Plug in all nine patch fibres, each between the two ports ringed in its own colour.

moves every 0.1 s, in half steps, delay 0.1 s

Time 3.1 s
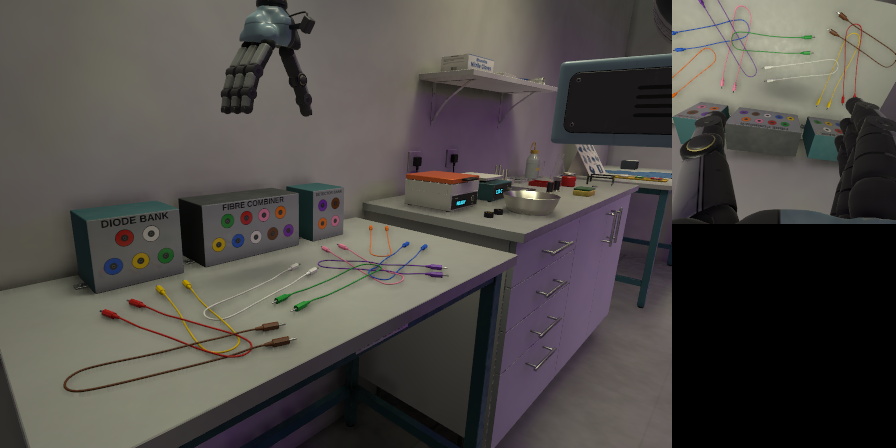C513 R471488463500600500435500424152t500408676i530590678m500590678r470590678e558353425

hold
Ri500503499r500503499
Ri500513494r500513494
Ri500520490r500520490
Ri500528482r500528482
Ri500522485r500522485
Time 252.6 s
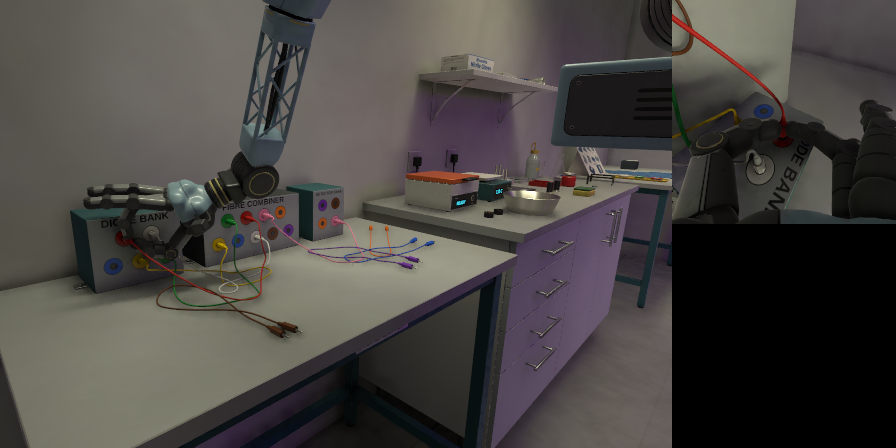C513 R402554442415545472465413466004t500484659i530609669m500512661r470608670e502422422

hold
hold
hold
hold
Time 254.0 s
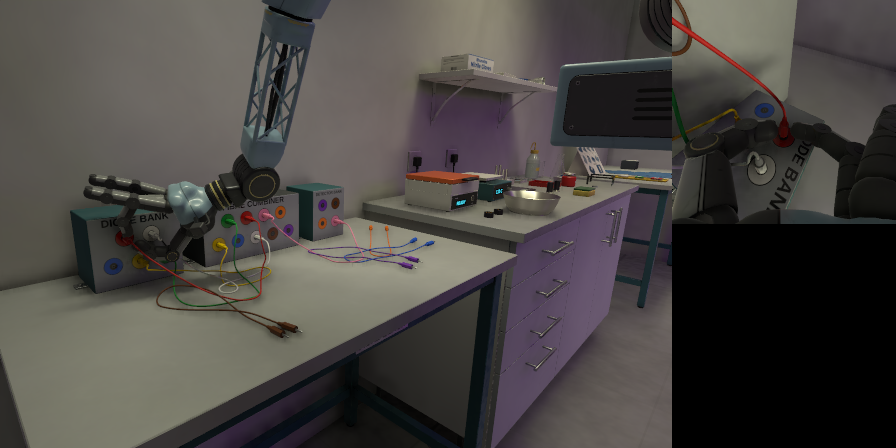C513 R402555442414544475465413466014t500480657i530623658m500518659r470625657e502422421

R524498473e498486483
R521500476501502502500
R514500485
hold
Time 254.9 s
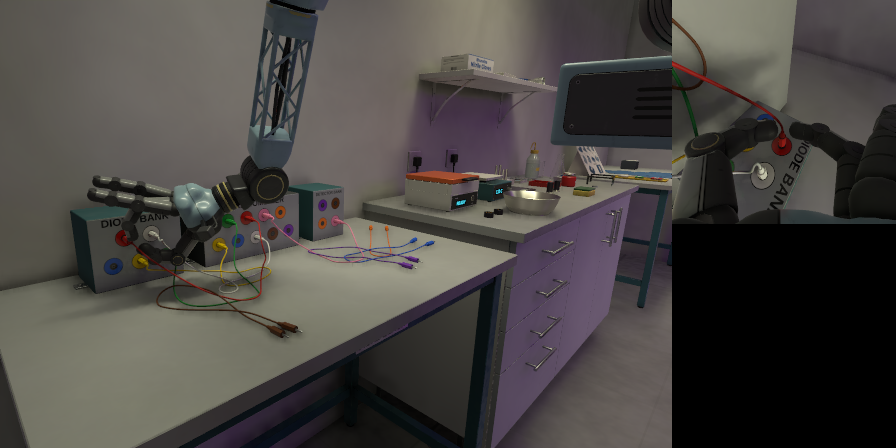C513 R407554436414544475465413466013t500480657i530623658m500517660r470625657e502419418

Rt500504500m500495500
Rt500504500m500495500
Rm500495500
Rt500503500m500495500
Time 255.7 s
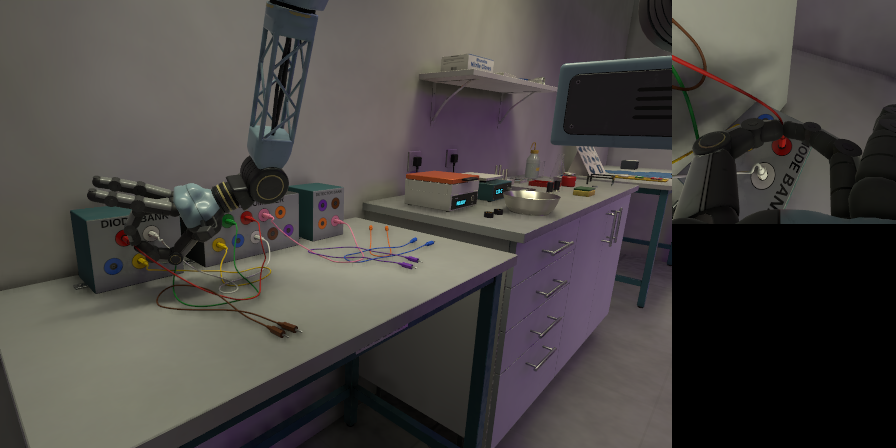C513 R407554436414544475465413466000t500488658i530623658m500507661r470625657e502419418

R488498513t500501499i500501499m500498498
R483498520t500509494i500499501m500485490r500496504
R483498523t500517488i500496503m500473479r500493506
R486496523t500523483i500492506m500466471r500493506
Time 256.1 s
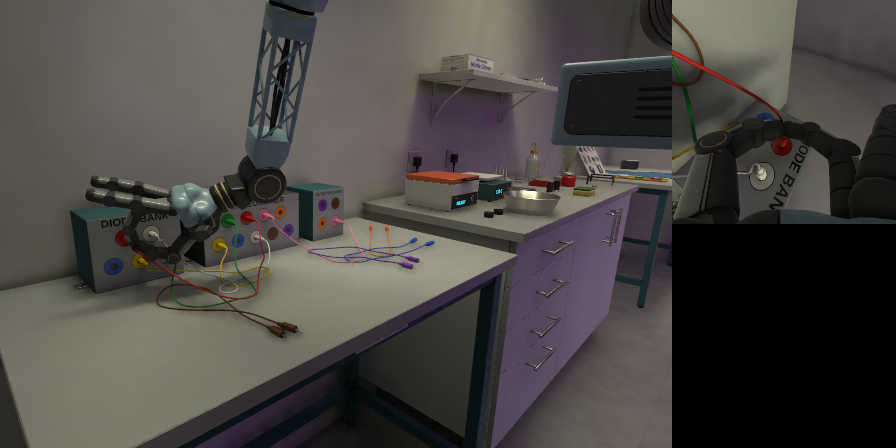C513 R405555437414544475465413466000t500488659i530623659m500506661r470625657e502420418

R487496522i500491507r500492506
Ri500492506r500492506
R489496521i500492505m500467472r500492506
R490496519i500492505r500492505
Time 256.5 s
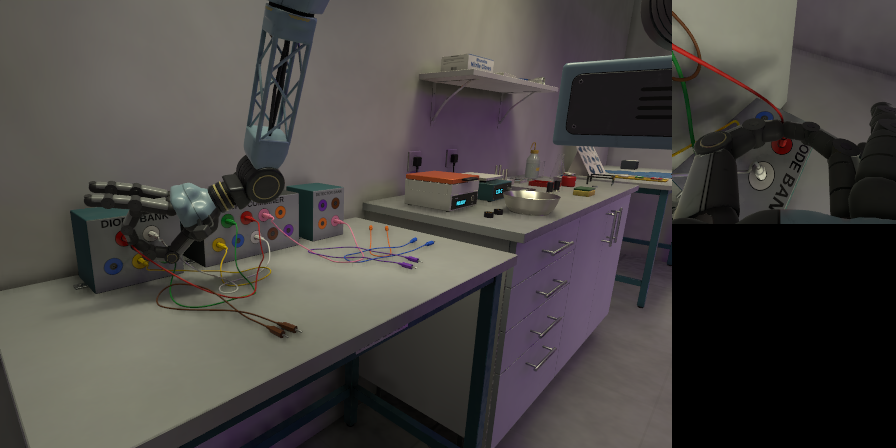C513 R405555438414544475465413466000t500489658i530614666m500506660r470615664e502421419

Ri500492505r500492505
Ri500492505r500492505
R489494523i500492505r500492505
R488492526i500493504r500492504
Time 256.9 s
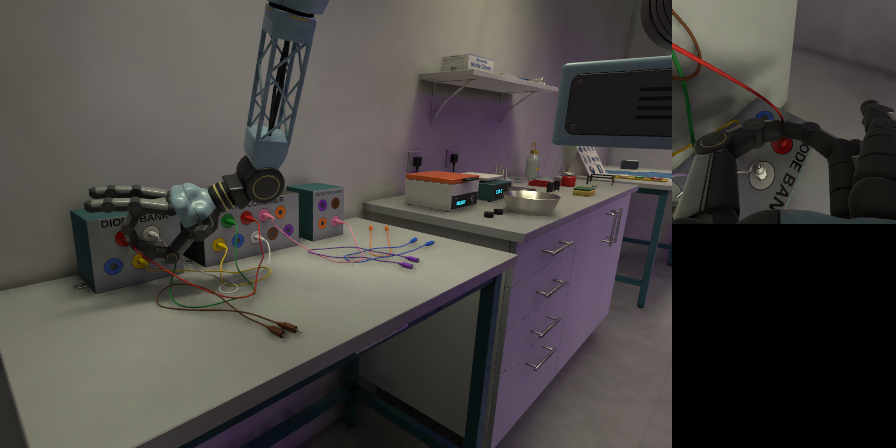C513 R405555438414544475465413465000t500489658i530605672m500506660r470606671e502421419

hold
Ri500498501
Ri500499500r500496502
Ri500499500
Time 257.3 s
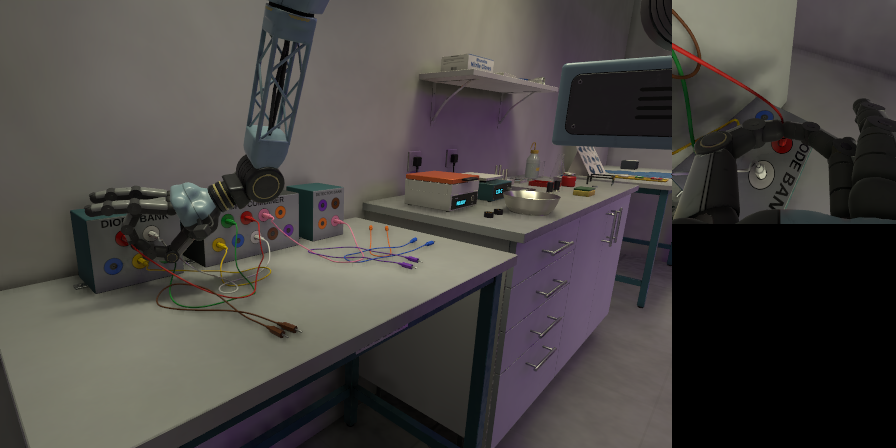C513 R405554438414544475465413466000t500489658i530598675m500506660r470598675e502421419

R487494525i500499500
R484494524i500497501
R483494523
hold
hold
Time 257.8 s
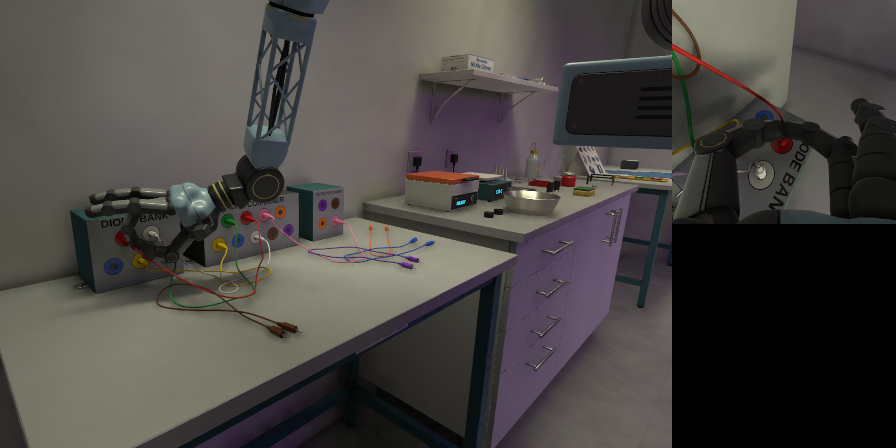C513 R405555438414544475465413466000t500489658i530596676m500506660r470595677e502421419

R491498511t500521485i500501500m500467473r500501499
R500502500t500512490i500509496m500479483r500509495
R506500500t500498497i500519489m500500495r500520488
R511494506t500488500i500523485m500515499r500522486
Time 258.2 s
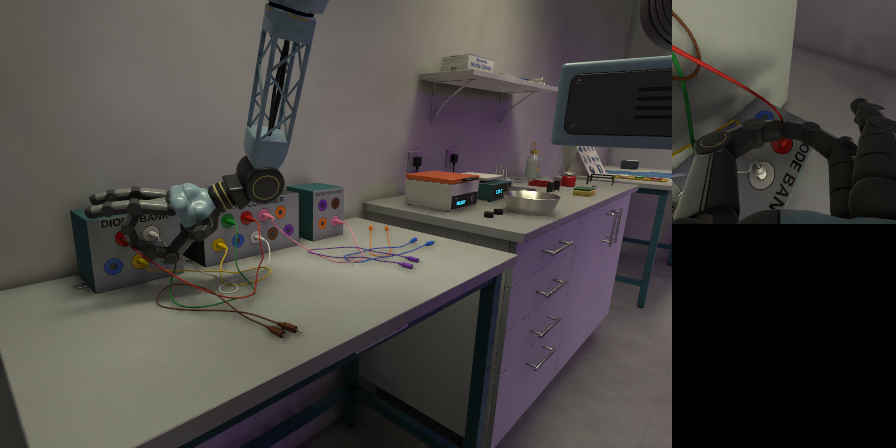C513 R405555438414544475465413466000t500489658i530597676m500506660r470596676e502421419

R521486511500498500500t500487501i500518488m500518500
R531478510t500488502i500514490r500512491
R541472498t500494501i500508494m500507502
R548468485502502499500t500498500r500505496
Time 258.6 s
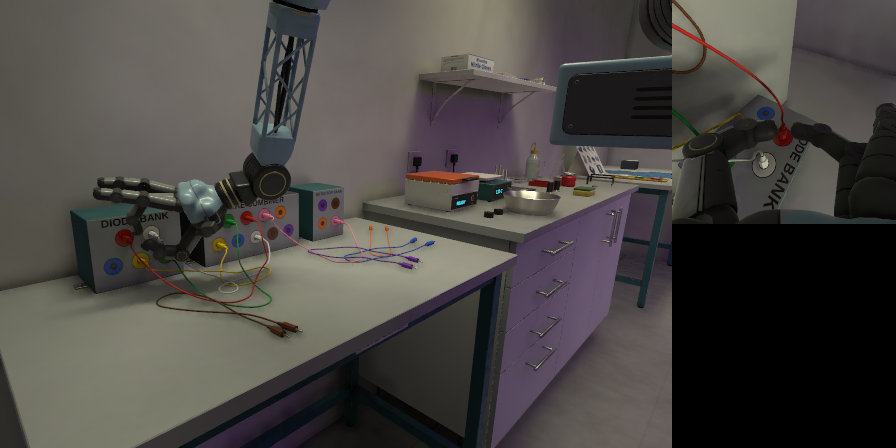C513 R409552439414544475465413465019t500478658i530621660m500521659r470618662e503418420

R556472472503512497500r500504497e511446464
R559480467505524493500m500499500e508444442
R556492467506536489500e505446424
R551496471508544488500
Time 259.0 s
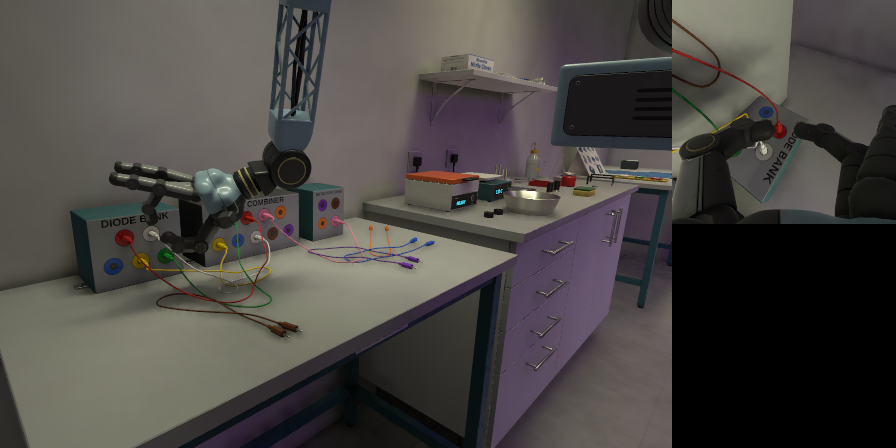C513 R418547435413545480462414466023t500476657i530624657m500523660r470624657e505407413

R549502471509546486500
R543504473508546485500
R540504476507546483500
R537506478507546483500
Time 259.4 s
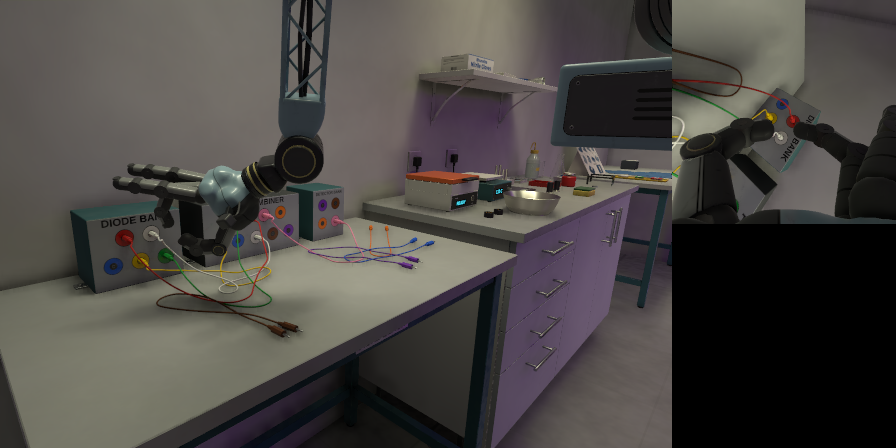C513 R430547429417554512445420477023t500476658i530625657m500522660r470625657e506398394

R534506478505546485500
R531506478502546485500
R528506481502544485500
R527506482501540486500
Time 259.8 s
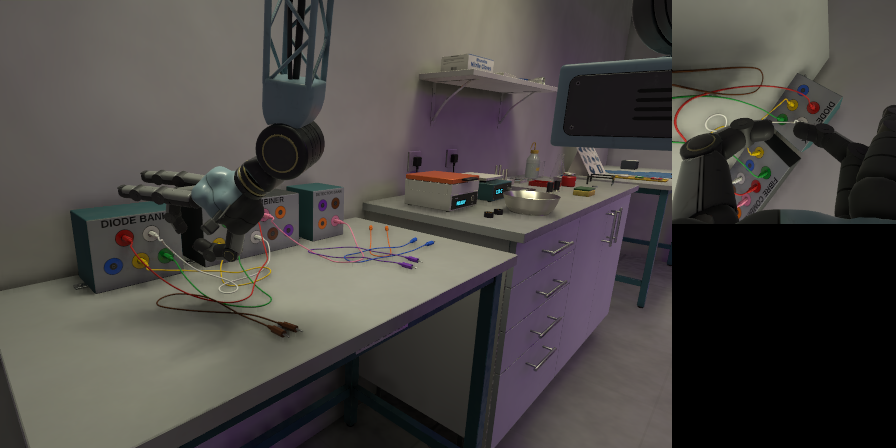C513 R437548426431562538432427495023t500476658i530625657m500522660r470625657e508395373

R521506484501534489500
R519506488501530489500
R519508488501528489500
R519506486499528490500e521546375
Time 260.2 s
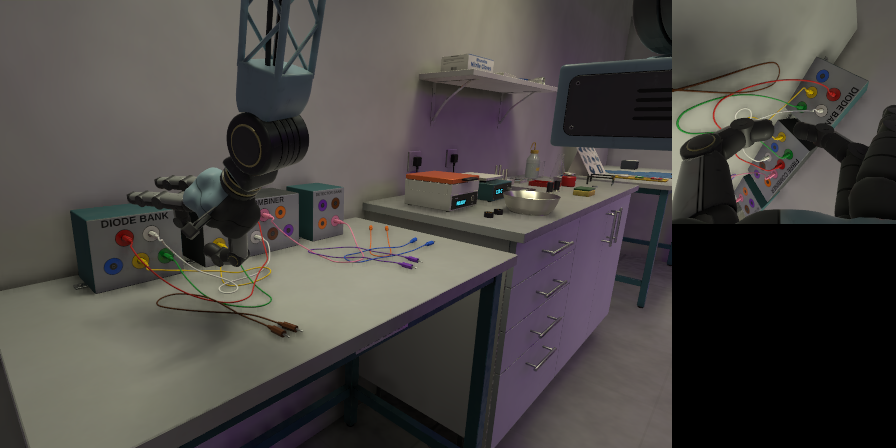C513 R443550423448567552427433513023t500476658i530625657m500522660r470625657e510397353

R516506488499526490500e524556373
R513506494499520493500e523560387
R509506495499514496500e522560401
R505504493499510498500e525566404
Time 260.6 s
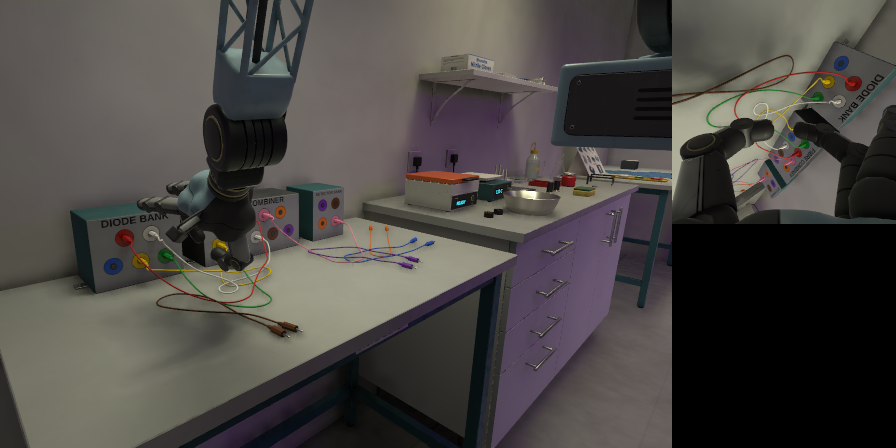C513 R447551421462571559426438527023t500476658i530625657m500522660r470625657e515405331

R503510495499508498500
R509510498499510496500e537616385
R507500496500510497500e549634377
R505492490500510497500e546614404
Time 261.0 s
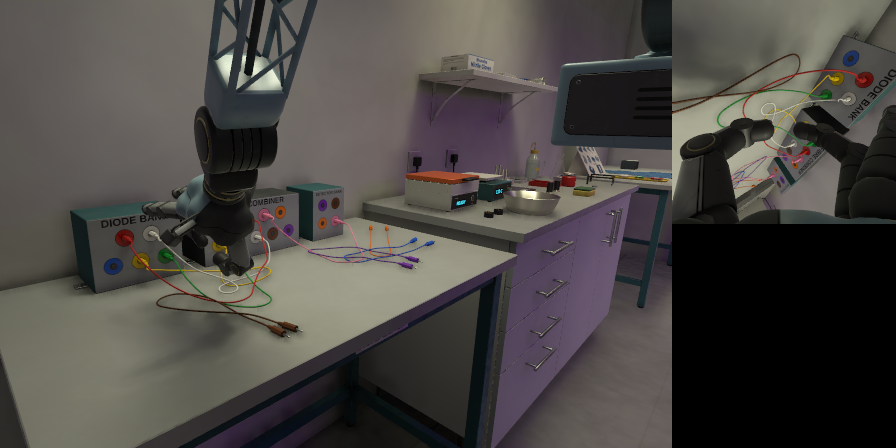C513 R448553421467573560427440532023t500476658i530625657m500522660r470625657e520422312

R505496493500510497500e532586440
R507502502500510497500
R507502499500510497500
R509502495500510497500
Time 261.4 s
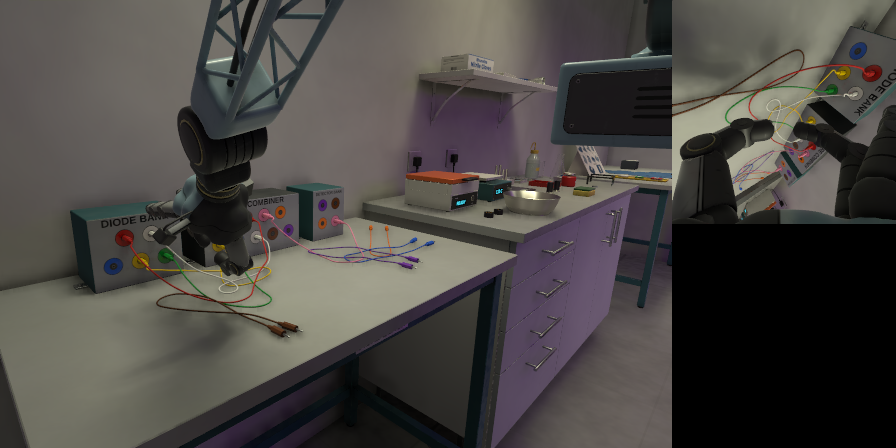C513 R449552419474574562428442539023t500476658i530625657m500522660r470625657e527440297

R507504496499512496500
R509504498499514496500e505530493
R517508493493526492500e505548490
R528510486491540489500e500564497
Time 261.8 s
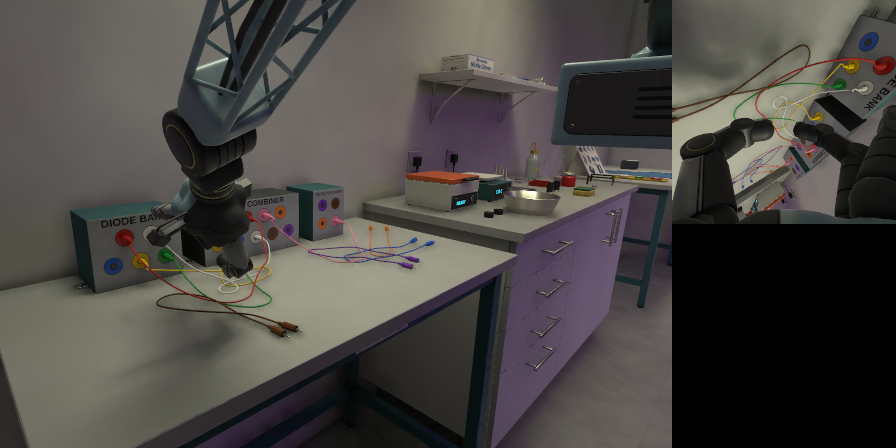C513 R451553418481575563431444545023t500476658i530625657m500522660r470625657e529448294

R532516482488552486500e489556509
R538522485484562485500e465538536
R541518486481568485500e448520556
R541520486478572487500e437500571
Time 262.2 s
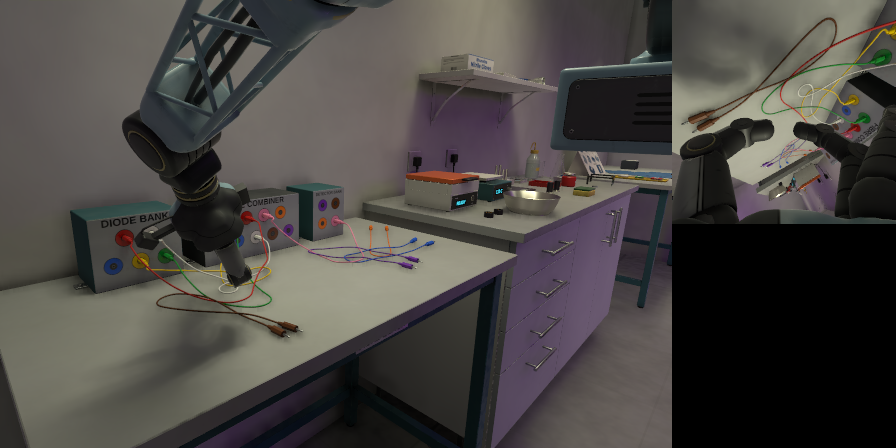C513 R457556415504580560444452567023t500476658i530625657m500522660r470625657e527459296

R539526484475574490500e434490579
R536528487473574494500e431480588
R535522491472574498500e435472592
R535524491472574501500
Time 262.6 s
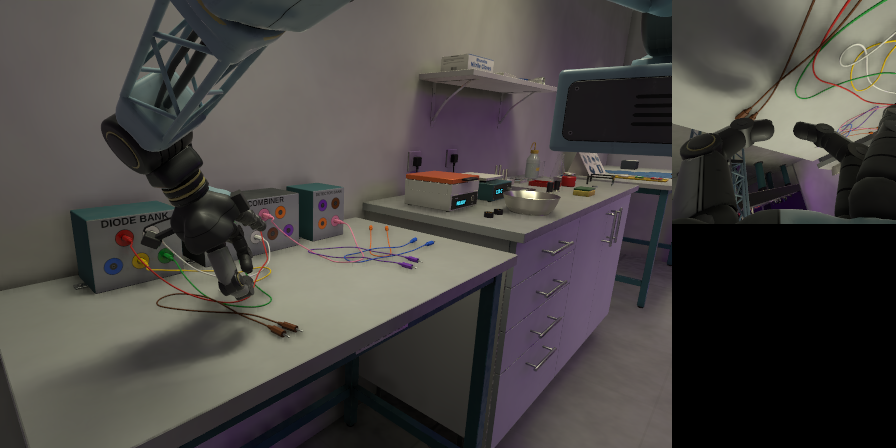C513 R467561411539586532489470595023t500476658i530625657m500522660r470625657e515459310

R536530490471570504500e449472587
R530534489476562506500e460478575
R527534492481552506500e472484556
R519534494488532505500e482498537
